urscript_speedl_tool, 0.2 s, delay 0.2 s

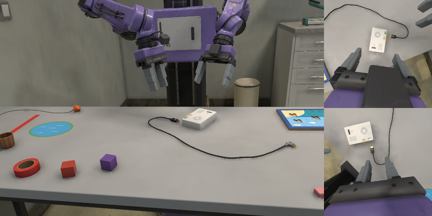R -28 248 832, 20 97 -17, -63 -1 -78, 40. L 148 257 870, -36 82 -44, -77 0 64, 94. Camera 1178, -2 37 93, 100 7 0

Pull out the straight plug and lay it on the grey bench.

halt
